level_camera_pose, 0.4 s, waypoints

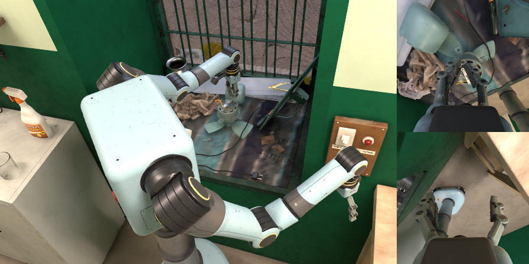R 324 1094 636, 0 100 0, 43 0 -90, 104. L 24 1181 1306, 1 100 1, 43 0 -90, 9. Camera 1342, -9 73 67, 99 12 0
R581773409500600500543500410104 L506795576501600501543500410009

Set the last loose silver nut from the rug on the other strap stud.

L505798576501600501543500410007
